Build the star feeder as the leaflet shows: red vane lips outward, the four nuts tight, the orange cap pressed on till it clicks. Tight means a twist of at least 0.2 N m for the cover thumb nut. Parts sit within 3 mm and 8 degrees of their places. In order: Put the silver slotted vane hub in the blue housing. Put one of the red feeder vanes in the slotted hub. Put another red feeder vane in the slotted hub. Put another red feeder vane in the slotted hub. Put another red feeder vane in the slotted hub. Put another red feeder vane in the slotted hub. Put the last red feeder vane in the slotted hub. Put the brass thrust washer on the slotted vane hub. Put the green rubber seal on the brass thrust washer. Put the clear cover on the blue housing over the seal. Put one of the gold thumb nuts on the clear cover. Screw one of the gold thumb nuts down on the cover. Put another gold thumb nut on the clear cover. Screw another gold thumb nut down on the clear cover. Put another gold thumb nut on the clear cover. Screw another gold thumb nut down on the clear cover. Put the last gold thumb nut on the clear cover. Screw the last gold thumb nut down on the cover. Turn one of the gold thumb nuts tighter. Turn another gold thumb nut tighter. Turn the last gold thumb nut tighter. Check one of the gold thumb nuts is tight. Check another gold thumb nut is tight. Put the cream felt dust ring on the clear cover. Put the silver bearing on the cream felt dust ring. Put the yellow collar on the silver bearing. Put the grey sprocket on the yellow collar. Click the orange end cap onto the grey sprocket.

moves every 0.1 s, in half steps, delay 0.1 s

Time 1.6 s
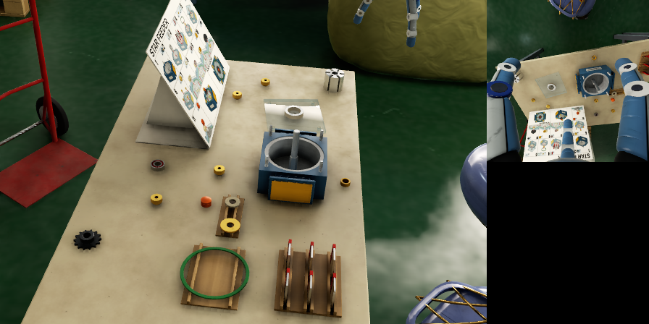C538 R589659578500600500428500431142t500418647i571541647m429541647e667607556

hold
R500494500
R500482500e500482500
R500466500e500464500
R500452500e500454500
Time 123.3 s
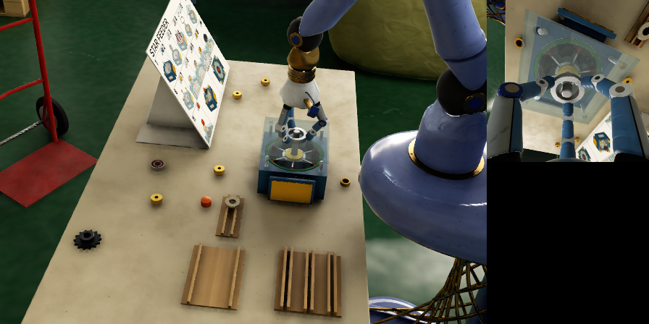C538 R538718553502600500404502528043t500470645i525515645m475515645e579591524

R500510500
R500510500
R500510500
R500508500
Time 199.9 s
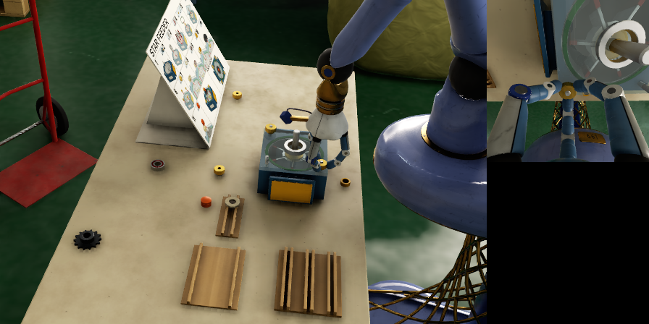C538 R552726536500600500568500573019t500482644i515509644m485508644e591594519

R501496498501614498500
R501496498501616498500
R501496498501608498500e504518453
R501496498500566500500
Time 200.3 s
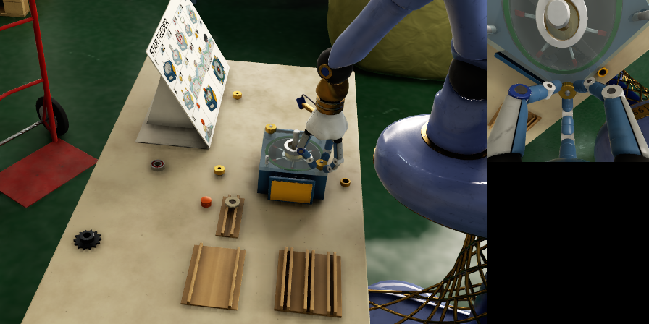C538 R552726536501600500599499489019t500482644i515509644m485508644e592597508

R500496500500524500500
hold
hold
Rt500520489i475486483m524484481
Rt500507497i491495496m509494495
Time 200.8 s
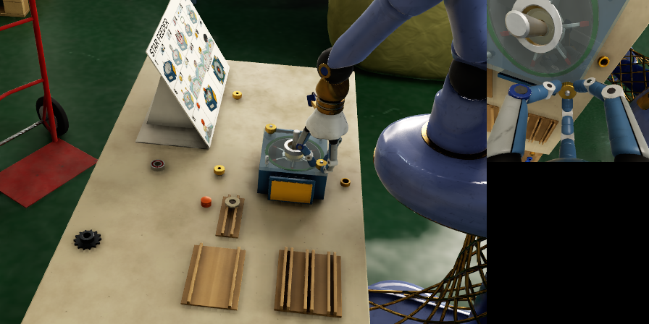C538 R552726536500600500598500478019t500482644i515509644m485508644e592598507

R500492500t500499500i500500501m500500501
R502470501500496500500t500499500i501501500m499500500
R499444507500490500500t500499499i501501499m499500499
R488426529500470500500t500498500i501501499m499501499
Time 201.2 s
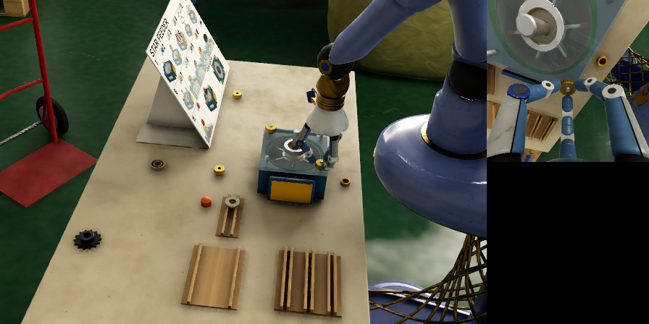C538 R552722536500600500598500480022t500480644i517510645m483508645e594597507

R476424558500448500500t500493501i507504501m493505501
R461438591501426498500t500493502i507504502m492505502
R451454614501410498500t500494502i507504502m493504502
R445470624500400500500t500496501m496503501
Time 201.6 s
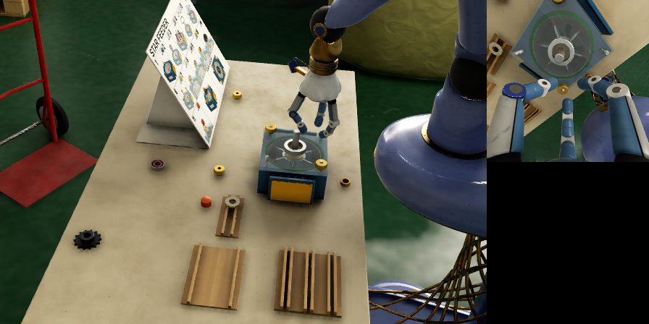C538 R545707553501600500595499531038t500473646i523514646m476513646e597590521

R444480626500394500500
R446490623502392501500
R446496620500390503500
R449506617500390503500
